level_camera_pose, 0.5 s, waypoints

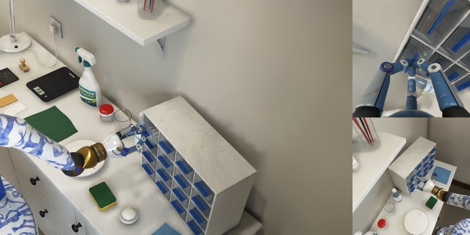R -36 959 919, 79 0 61, 0 100 -1, 1, tips 0 -8 146, 4 6 146, -8 6 144. Camera 1222, 6 69 72, 100 -8 0
R491740480579500561500600499001t500500500i500500500m500500500

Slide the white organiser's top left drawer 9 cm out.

R480740472579500561500600499000t500513493i487488490m510493494
